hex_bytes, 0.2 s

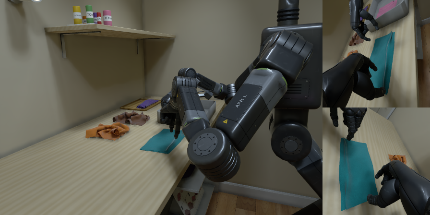R 42 314 1081, 0 100 -3, -85 -1 -52, 31, tips 15 15 124, 15 78 126, 7 44 74, -10 40 66, -21 39 60. L 43 314 878, -10 100 0, 24 3 -97, 31, tips 15 -15 125, 15 -78 126, 6 -43 74, -10 -41 66, -21 -39 59. Base. Camera 1191, 0 24 97, 100 2 0

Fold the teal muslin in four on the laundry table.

7C78AE7FF82480767BADE80080080080080080080080080080080080080080080082F78F7F98087DA989AC2800800800800800800800800800800800800800800800800800800
